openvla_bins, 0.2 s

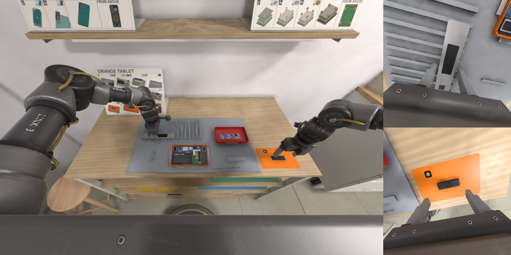R 471 134 642, 0 62 79, 100 -1 0, 86. L -209 44 781, 0 61 79, 0 79 -61, 50. Base. Head 0 52. Camera 668, 0 -61 -79

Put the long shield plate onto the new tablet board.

128 128 128 128 128 128 198 128 127 128 128 128 128 105 128 128 128 128 128
